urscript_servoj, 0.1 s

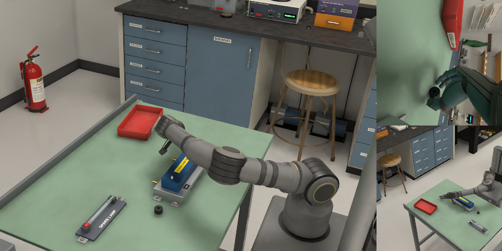R joints -38 74 -77 81 19 51 15, 521 -206 16, -51 -49 -71, 70 -72 0, 37, tips 13 15 104, 18 64 106, 4 64 105. Torso joints 467. Base. Camera 43 1015 842, 32 -80 -50, -92 -40 5
servoj([-0.6620, 1.2990, -1.3436, 1.4213, 0.3264, 0.8854, 0.2560])
rq_move(139)
set_thumb([0.013, 0.015, 0.104])
set_index([0.018, 0.064, 0.106])
set_middle([0.004, 0.064, 0.105])
set_torso([0.467])
set_base([0.000, 0.000, 0.0000])

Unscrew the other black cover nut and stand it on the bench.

servoj([-0.6772, 1.2965, -1.3441, 1.4382, 0.3265, 0.8823, 0.2584])
rq_move(161)
set_thumb([0.013, 0.019, 0.104])
set_index([0.018, 0.059, 0.106])
set_middle([0.004, 0.060, 0.105])
set_base([0.000, 0.000, -0.0004])
